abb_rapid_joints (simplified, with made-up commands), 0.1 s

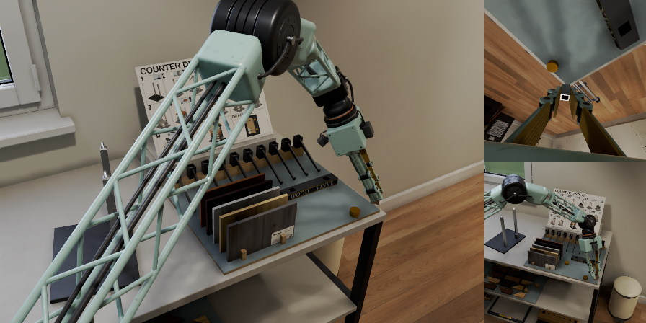R joints 60 55 70 -37 53 -81, 390 -959 77, -36 -34 -87, 68 -73 1, 22. Torso joints 43. Base. Camera -311 -94 809, 73 -44 -53, -50 -86 2
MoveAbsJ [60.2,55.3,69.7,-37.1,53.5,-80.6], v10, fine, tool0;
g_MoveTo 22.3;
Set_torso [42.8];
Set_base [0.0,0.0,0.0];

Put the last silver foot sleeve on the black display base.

MoveAbsJ [58.6,50.8,76.3,-37.9,52.0,-79.3], v300, fine, tool0;
g_MoveTo 9.1;
Set_base [0.0,0.1,0.0];
